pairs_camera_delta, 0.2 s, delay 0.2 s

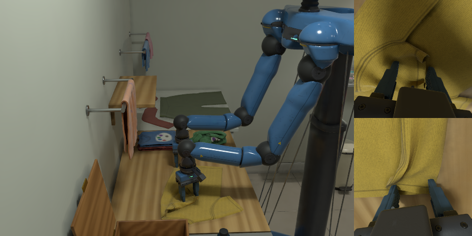R 32 227 1771, 6 92 38, -100 4 5, 56. L 52 327 1526, 6 91 41, 90 -23 38, 52. Base. Camera 901, -1 -92 -38

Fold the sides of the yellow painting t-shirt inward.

R: position x=+11 y=+3 z=+1 rotation rx=-0.1 ry=-0.1 rz=+0.3 grip=+19 | L: position x=+9 y=+1 z=+6 rotation rx=-0.2 ry=-0.2 rz=+0.4 grip=+18 | base forward=+0 left=+0 turn_left=+0.0
